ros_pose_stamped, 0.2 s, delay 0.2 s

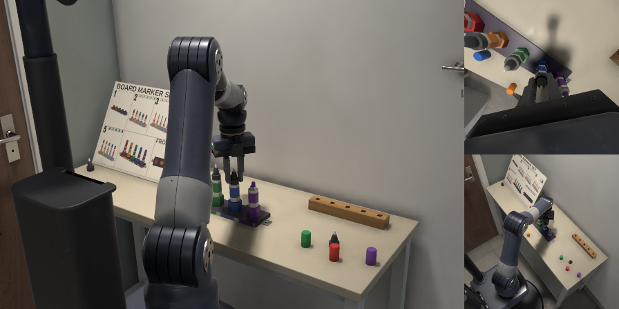R 499 192 110, 0 0 -100, 78 -63 0, 24. Base. Camera -554 -592 693, 75 56 -37, 59 -81 -3
pose: {position: {x: 0.4992, y: 0.1921, z: 0.1100}, orientation: {x: 0.903, y: 0.429, z: -0.003, w: 0.001}}
gripper: {position: 0.0236}
base: {forward: 0.0000, left: 0.0000, turn_left: 0.000}

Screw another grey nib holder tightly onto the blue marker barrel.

pose: {position: {x: 0.4998, y: 0.1929, z: 0.1094}, orientation: {x: 0.954, y: 0.300, z: -0.003, w: 0.001}}
gripper: {position: 0.0386}
base: {forward: 0.0000, left: -0.0002, turn_left: 0.000}
